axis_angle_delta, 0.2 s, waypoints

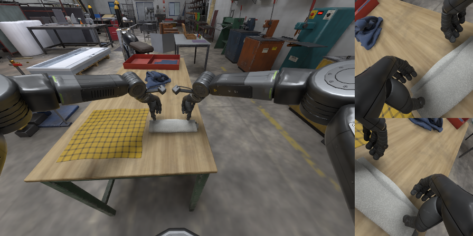R 638 -52 870, -14 7 -99, 97 22 -12, 47, tips 15 16 124, 21 78 126, 4 79 125, -13 79 122, -28 81 110. L 640 103 870, -14 -7 -99, -97 22 12, 48, tips 15 -16 124, 21 -79 125, 4 -78 125, -13 -78 122, -28 -81 110. Base. Camera 168 0 1270, 74 -1 -67, -1 -100 0

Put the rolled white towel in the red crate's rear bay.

right position: -0.5 -0.1 -0.2; rotation: -0.02 -1.00 0.00 1.4; gripper: 7.9; thumb: 0.0 -1.8 0.0; index: 0.0 1.7 0.0; middle: 0.0 1.7 0.0; ring: 0.0 1.7 0.0; little: 0.0 1.2 -0.2
left position: -0.6 0.0 -0.2; rotation: 0.11 -0.99 -0.09 0.3; gripper: 7.9; thumb: 0.0 1.7 0.0; index: 0.0 -1.7 0.0; middle: 0.0 -1.7 0.0; ring: 0.0 -1.7 0.0; little: 0.1 -1.2 -0.2
base: 0.0 0.1 0.0
